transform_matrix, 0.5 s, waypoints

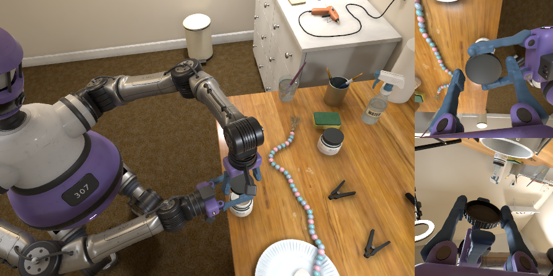R 608 305 923, 44 90 0, -90 44 0, 66. L 608 306 935, 0 0 -100, -44 -90 0, 83. Camera 808 16 1599, -45 42 -79, 76 65 -9
right matrix: 0.001 -0.899 0.438 0.608 -0.001 0.438 0.899 0.305 -1.000 -0.001 -0.001 0.923; gripper: 0.066
left matrix: 0.900 -0.436 0.000 0.608 -0.436 -0.900 -0.002 0.306 0.001 0.002 -1.000 0.935; gripper: 0.083

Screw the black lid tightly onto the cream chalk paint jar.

right matrix: 0.001 -0.899 0.438 0.608 -0.001 0.438 0.899 0.306 -1.000 -0.002 -0.001 0.922; gripper: 0.055
left matrix: 0.900 -0.435 0.000 0.608 -0.435 -0.900 -0.002 0.306 0.001 0.002 -1.000 0.933; gripper: 0.055
